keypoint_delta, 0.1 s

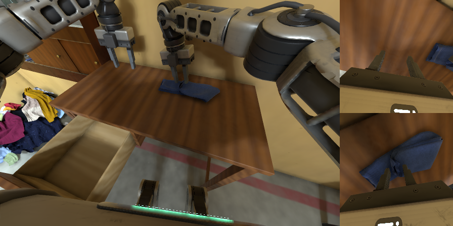R 47 274 403, 22 97 -12, 86 -25 -44, 34. L -180 226 438, 0 100 -1, 98 0 -18, 60. Base. Camera 1096, 0 77 64, 100 0 0

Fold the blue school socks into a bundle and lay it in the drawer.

R509479496491502506498502498 B500500500
